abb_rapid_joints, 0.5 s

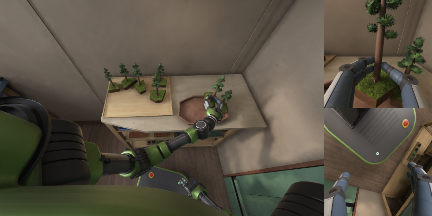R joints -52 -27 72 1 -74 2, 116 -173 526, 13 16 -98, 63 75 20, 126, tips 0 -75 146, 12 74 147, -12 74 147. L joints -49 11 83 118 16 -25, 607 -171 988, 99 9 -7, 9 -100 0, 11, tips 0 14 145, 12 -14 146, -12 -14 147. Torso joints 636. Camera 98 15 1626, 50 12 -86, 24 -97 0
T_ROB_R: MoveAbsJ [-52.0,-26.7,72.2,1.2,-73.7,1.5], vmax, fine, tool0;
T_ROB_R: g_MoveTo 126.1;
T_ROB_R: Set_thumb [0.0,-74.9,145.6];
T_ROB_R: Set_index [11.5,73.7,146.7];
T_ROB_R: Set_middle [-11.5,73.7,146.7];
T_ROB_L: MoveAbsJ [-48.8,10.9,83.4,117.7,15.6,-25.1], vmax, fine, tool0;
T_ROB_L: g_MoveTo 11.0;
T_ROB_L: Set_thumb [0.0,14.0,145.4];
T_ROB_L: Set_index [11.5,-13.9,146.4];
T_ROB_L: Set_middle [-11.5,-14.4,147.0];
Set_torso [636.2];

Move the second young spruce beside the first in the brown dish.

T_ROB_R: MoveAbsJ [-52.1,-26.7,72.2,1.2,-73.7,1.6], vmax, fine, tool0;
T_ROB_R: Set_thumb [0.0,-74.8,145.6];
T_ROB_R: Set_index [11.5,73.6,146.8];
T_ROB_R: Set_middle [-11.5,73.6,146.8];
T_ROB_L: MoveAbsJ [-49.2,11.4,80.3,105.4,15.7,-13.3], vmax, fine, tool0;
T_ROB_L: g_MoveTo 0.0;
T_ROB_L: Set_thumb [0.0,-3.1,138.4];
T_ROB_L: Set_index [11.5,0.0,140.5];
T_ROB_L: Set_middle [-11.5,1.4,141.1];
